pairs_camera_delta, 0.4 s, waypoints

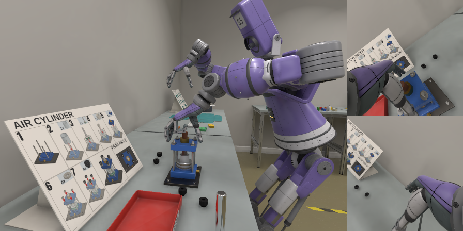R 35 -161 1094, 0 99 16, -100 -1 2, 96, tips 15 -12 123, 21 106 124, 4 106 125, -13 107 122. L 40 86 762, 0 99 16, 98 3 -19, 96, tips 15 13 123, 23 -106 124, 6 -106 125, -10 -40 66. Base. Camera 350, 0 -99 -16

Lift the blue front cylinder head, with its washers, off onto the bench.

R: position x=+0 y=+0 z=+0 | L: position x=+0 y=+18 z=+3 rotation rx=+0.0 ry=+0.0 rz=+0.1 thumb thumb_x=+0 thumb_y=+0 thumb_z=+0 index index_x=+0 index_y=+0 index_z=+0 middle middle_x=+0 middle_y=+0 middle_z=+0 ring ring_x=+0 ring_y=+1 ring_z=-1 | base forward=+0 left=+0 turn_left=+0.0
